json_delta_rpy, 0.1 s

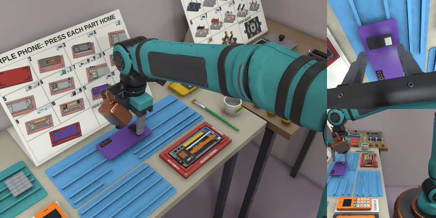R 630 -215 38, 3 9 -100, -93 36 0, 55. Camera 264 336 702, 32 -66 -68, -90 -44 0

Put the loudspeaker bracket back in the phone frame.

{"arm": {"position": {"x": 0.5, "y": 0.2, "z": -5.2}}}
